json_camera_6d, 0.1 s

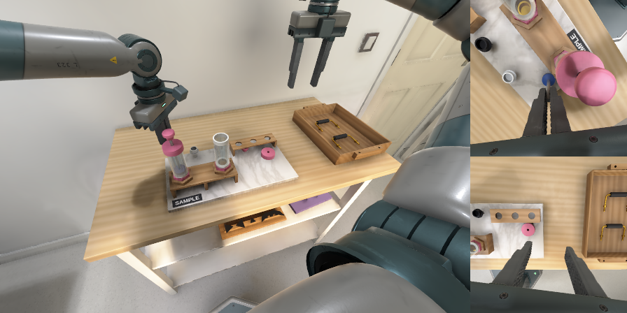R 201 -220 545, 0 71 70, 99 -10 11, 61. L -198 -22 558, 0 71 71, -22 69 -69, 6. Base. Camera 1392, 0 -71 -70
{"right": {"position": [0.201, -0.220, 0.545], "rotation": [-0.149, -0.697, 0.701, 0.989, -0.103, 0.108], "gripper": 0.061}, "left": {"position": [-0.198, -0.022, 0.558], "rotation": [0.976, 0.157, -0.151, -0.218, 0.689, -0.691], "gripper": 0.006}, "base": [0.000, 0.000, 0.000]}

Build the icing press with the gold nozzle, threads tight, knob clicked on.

{"right": {"position": [0.201, -0.220, 0.545], "rotation": [-0.150, -0.697, 0.701, 0.989, -0.103, 0.108], "gripper": 0.061}, "left": {"position": [-0.198, -0.024, 0.557], "rotation": [0.976, 0.157, -0.151, -0.217, 0.690, -0.690], "gripper": 0.000}, "base": [0.000, 0.000, 0.000]}
